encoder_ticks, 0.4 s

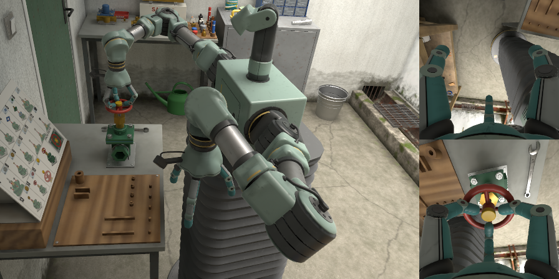R joints 121 70 -120 119 -113 102 -25, 393 -373 235, 0 0 -100, -78 -62 0, 36, tips 0 -27 132, 23 13 132, -23 13 132. L joints 120 68 -82 137 -104 133 -35, 278 298 366, 0 0 -100, 50 -87 0, 142, tips 0 82 147, 71 -41 147, -71 -41 147. Torso joints 411. Base. Camera 487 890 967, -29 -77 -57, -95 29 9
3426,2847,688,3403,760,3213,1767,36,0,-27,132,23,13,132,-23,13,132,3414,2825,1119,3605,861,3565,1647,142,0,82,147,71,-41,147,-71,-41,147,411,0,0,2048

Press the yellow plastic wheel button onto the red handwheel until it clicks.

3515,2866,711,3442,773,3325,1738,70,0,-43,145,37,21,145,-37,21,145,3414,2825,1119,3606,862,3565,1648,142,0,82,147,71,-41,147,-71,-41,147,411,0,0,2048
